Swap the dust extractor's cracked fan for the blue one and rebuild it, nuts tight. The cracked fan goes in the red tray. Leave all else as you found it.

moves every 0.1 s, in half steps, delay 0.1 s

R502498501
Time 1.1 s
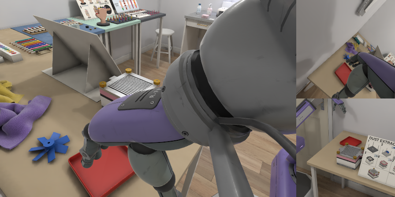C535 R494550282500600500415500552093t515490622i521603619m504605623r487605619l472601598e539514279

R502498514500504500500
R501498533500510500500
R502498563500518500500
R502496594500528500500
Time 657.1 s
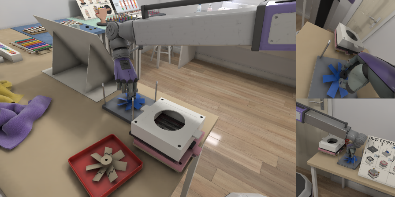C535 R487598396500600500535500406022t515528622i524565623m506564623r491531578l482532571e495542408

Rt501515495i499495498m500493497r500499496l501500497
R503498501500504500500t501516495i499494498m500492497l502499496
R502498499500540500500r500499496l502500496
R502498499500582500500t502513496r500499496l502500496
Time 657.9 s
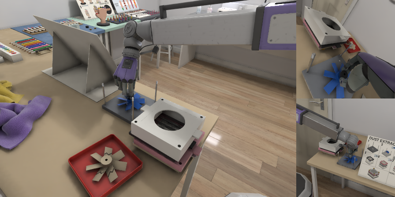C535 R487598396501600500467501406018t514531621i524564622m506563622r492529572l484530563e512542409

R502498499499608503500r500499496l500500497
R502498499501612502500r500499496
R502498499503610501500
R502498499503608501500t503520493r500500497l500501499
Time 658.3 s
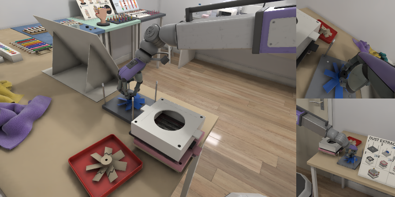C535 R487598396501600499409501459017t515531621i523564622m505562622r492528568l483530558e530541397

R502498499504602502500
R502498499504596502500
R502498499503592501500r500501497
R502498499503592501500
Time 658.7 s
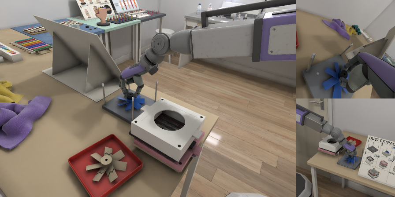C535 R487598396501600499405501532017t515532621i523564623m505562622r492528566l483531557e535540379

R502498499503592501500
R500498500503598501500
R500498500502606499500
R500498500503610498500
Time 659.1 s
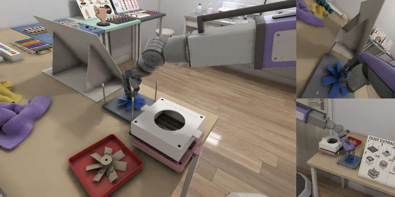C535 R487598396500600499447501585017t515532621i524565623m505562622r492529564l483531557e527540366

R501498502503612498500
R501498502502610499500
R501498502501610497500
R501498502501610497500
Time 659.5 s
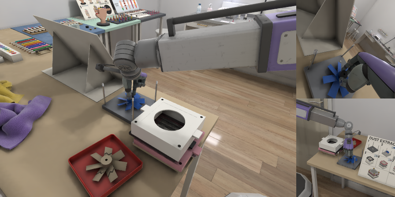C535 R487598396499600500525501597017t515532622i523564623m505562622r492529564l483531557e508541361

R501498502501610497500
R501498502499610498500t501519493l501500500
R501498502499600498500
R501496502498562497500
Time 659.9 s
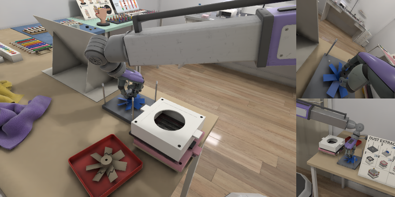C535 R487598396499600501587501550017t515532622i523564623m505562622r492529564l483531557e489542371

hold
R503498501
Rt502512496i499493499m501494498
Rt501509497i499495499m500496498
R503496501500496500500t500503499i500499499m500499499r500500499
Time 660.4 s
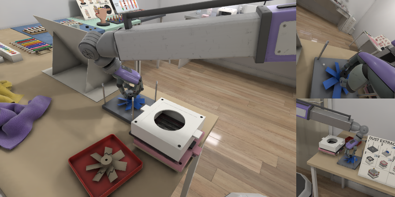C535 R487598396500600500597500525017t514531622i523564623m505563622r492529564l483531556e484542377

R503496501500484500500t500501500i500501500m499500500r500500501
R503496501499446503500t500500499r499500500
R503496501499412503500t500499500i500501500m500501500r500500499
R504496500500394500500r500500499
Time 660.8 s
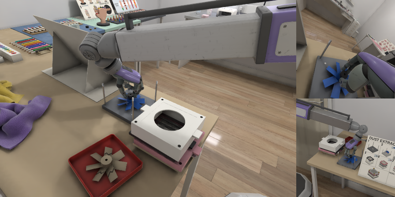C535 R487598396500600500591500541020t514530622i524566623m505564623r492529565l483531556e486542373

R503496501502390499500t500497500i500503500m500504500
R503496501501392502500t500495500i500504500m501506500r500500503l500500502
R503496501501390502500t500495500m501505500r499501506l499500508
R504498500501390502500t500497500l500500506
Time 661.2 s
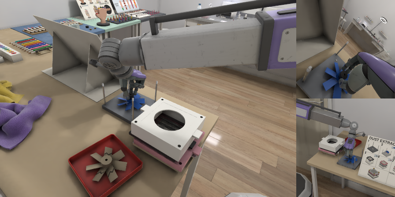C535 R487598396501600499536501593026t514527622i524568623m505568623r493529565l483531557e503541362

R504498500499390503500l499501509
R503496501500392504500t500501500r499502505l500501505
R503496501500392504500l499501505
R503498501499398503500r500501503
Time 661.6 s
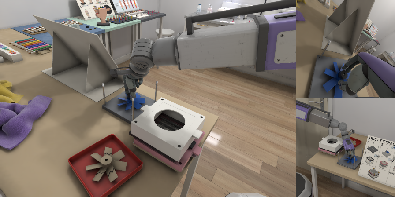C535 R487598396502600499458501591031t514524622i524570623m506570623r492530573l482531565e524540364

R502498503499406503500r500500502l500501502
R502496503498410504500r500500502l501501502
R502496503498410504500r500500502
R501496502498408504500
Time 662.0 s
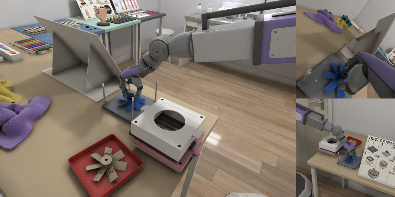C535 R487598396502600500409501541031t515525622i524570623m506570623r491531577l482532568e534540376

R501498502498400501500l500500501
R501498502498394501500l500500501
R501496502497390502500
R499496503497392502500l500500501
